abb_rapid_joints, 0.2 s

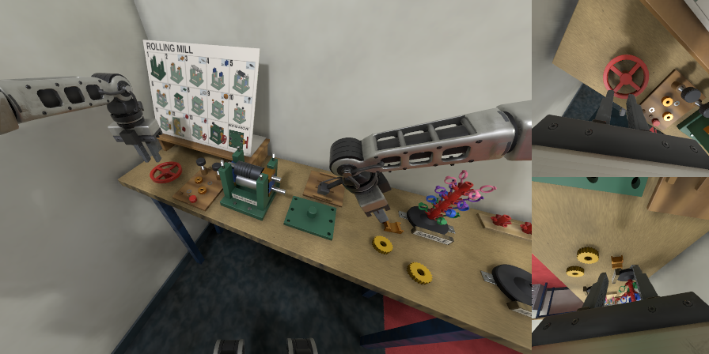R joints 102 39 -123 112 -101 101 -17, 389 -291 915, -2 -62 -78, 100 -3 -1, 44. L joints 100 38 -117 52 -70 79 10, 575 356 941, 0 0 -100, 0 -100 0, 24. Torso joints 414. Base. Camera 122 -1 1291, 72 -1 -70, -1 -100 0
T_ROB_R: MoveAbsJ [102.0,39.2,-122.7,112.1,-101.5,100.6,-16.6], vmax, fine, tool0;
T_ROB_R: g_MoveTo 44.3;
T_ROB_L: MoveAbsJ [99.9,38.0,-117.2,52.5,-70.4,78.6,10.4], vmax, fine, tool0;
T_ROB_L: g_MoveTo 23.7;
Set_torso [413.8];
Set_base [0.0,0.0,0.0];

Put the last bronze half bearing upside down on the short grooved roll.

T_ROB_R: MoveAbsJ [100.3,42.9,-124.8,108.6,-101.7,101.3,-14.2], vmax, fine, tool0;
Set_base [-0.3,-0.1,0.0];
